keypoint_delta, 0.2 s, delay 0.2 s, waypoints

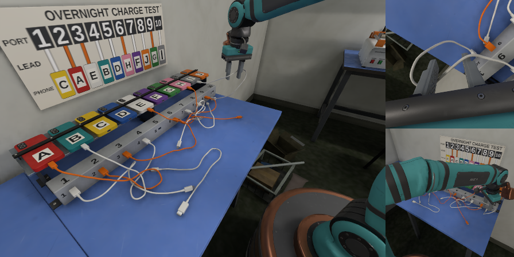R 171 261 732, -2 100 5, -97 -1 -24, 40. Camera 403, -1 59 80, 100 2 0

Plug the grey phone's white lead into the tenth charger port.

R500499501498499492506500498
